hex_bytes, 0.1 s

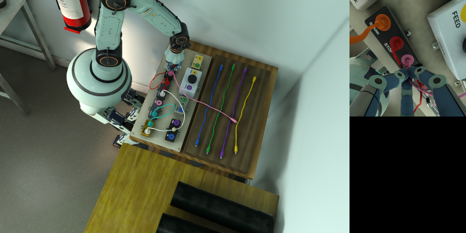R 82 1317 889, -8 100 -3, 20 -1 -98, 0, tips 0 -6 148, 8 3 149, -7 2 149. Base. Camera 2196, 7 90 43, 100 -8 0

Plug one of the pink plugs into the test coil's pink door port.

80480180E7FD829802F9E800800800800800800800800800800800800
